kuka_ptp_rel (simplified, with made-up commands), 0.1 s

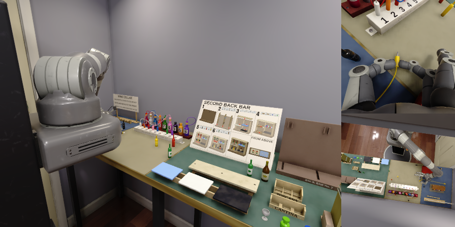R joints -50 76 25 63 -96 102 -167, 479 452 873, 42 -58 -70, -69 -70 17, 5, tips 0 -18 157, 30 105 171, 0 11 159, -30 113 166. Torso joints 859. Base. Camera -106 -501 1275, 73 64 -25, 66 -75 1

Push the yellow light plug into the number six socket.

PTP_REL {A1 -0.16, A2 -0.28, A3 -0.22, A4 -0.32, A5 0.30, A6 0.71, A7 -0.43}
GRIP(0.0)
SET_thumb({thumb_x 0.0, thumb_y 2.0, thumb_z -1.0})
SET_middle({middle_x 0.0, middle_y -3.1, middle_z -1.9})
